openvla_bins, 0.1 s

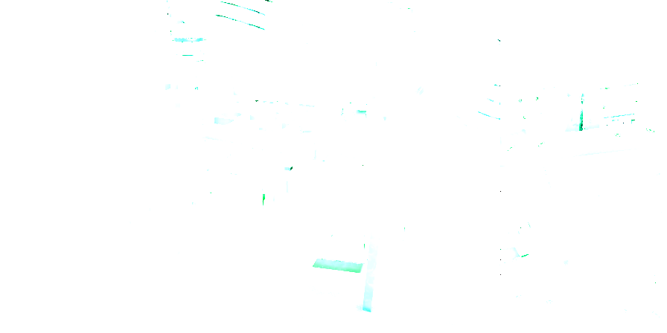R 316 -183 1102, 0 93 36, 79 -22 58, 128. L -114 -46 971, 0 93 36, 42 -33 85, 5. Base. Camera 403, 1 -93 -36

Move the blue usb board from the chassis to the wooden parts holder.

128 128 128 128 128 128 255 128 130 129 128 128 128 1 128 128 128
